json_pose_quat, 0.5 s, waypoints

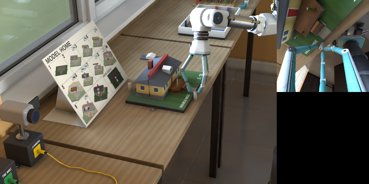R 271 -297 843, 20 28 -94, -81 58 0, 23, tips 0 -32 199, 10 6 199, -9 6 199. Base. Camera 1108 1122 1750, -33 -81 -48, -92 40 -4
{"arm": {"position": [0.271, -0.297, 0.843], "rotation": [0.156, -0.450, 0.876, 0.080], "gripper": 0.023, "thumb": [0.000, -0.032, 0.199], "index": [0.010, 0.006, 0.199], "middle": [-0.009, 0.006, 0.199]}, "base": [0.000, 0.000, 0.000]}

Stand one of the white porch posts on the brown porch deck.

{"arm": {"position": [0.272, -0.298, 0.826], "rotation": [0.156, -0.450, 0.876, 0.079], "thumb": [0.000, -0.031, 0.199], "index": [0.010, 0.005, 0.199], "middle": [-0.010, 0.005, 0.199]}}
